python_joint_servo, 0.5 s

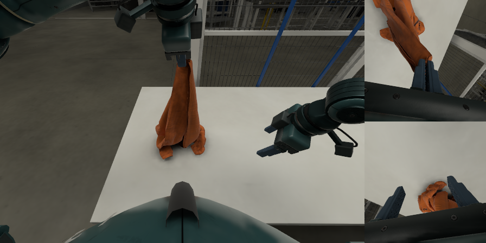R joints 93 79 -91 137 82 -73 -1, 369 -251 996, 31 18 -93, -84 52 -18, 80. L joints 111 18 -78 100 83 -96 -8, 469 2 1196, 52 -8 -85, 85 2 52, 3. Torso joints 406. Base. Head 0 45. Camera 111 0 1336, 71 0 -71, 0 -100 0
right.servo_j([1.622, 1.386, -1.584, 2.387, 1.432, -1.268, -0.019])
right.gripper.move(0.080)
left.servo_j([1.940, 0.317, -1.359, 1.753, 1.442, -1.672, -0.144])
left.gripper.move(0.003)
torso.move(0.406)
base.move(0.000, 0.000, 0.000)
head.move(0.001, 0.784)

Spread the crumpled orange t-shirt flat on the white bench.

right.servo_j([1.622, 1.387, -1.584, 2.386, 1.432, -1.268, -0.020])
left.servo_j([2.079, 0.273, -1.323, 1.653, 1.376, -1.721, -0.226])
left.gripper.move(0.000)
